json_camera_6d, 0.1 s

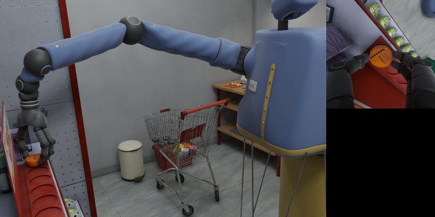R -471 171 1102, 0 98 21, 94 7 -33, 59, tips 0 -42 176, 15 40 178, -15 40 178. Base. Camera 1589, -6 -96 -28
{"arm": {"position": [-0.471, 0.171, 1.102], "rotation": [0.333, -0.202, 0.921, 0.943, 0.071, -0.326], "gripper": 0.059, "thumb": [0.000, -0.042, 0.176], "index": [0.015, 0.040, 0.178], "middle": [-0.015, 0.040, 0.178]}, "base": [0.000, 0.000, 0.000]}

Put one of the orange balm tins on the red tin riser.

{"arm": {"position": [-0.471, 0.172, 1.103], "rotation": [0.333, -0.202, 0.921, 0.943, 0.070, -0.326], "gripper": 0.044, "thumb": [0.000, -0.030, 0.174], "index": [0.015, 0.031, 0.176], "middle": [-0.015, 0.031, 0.176]}, "base": [0.000, 0.000, 0.000]}
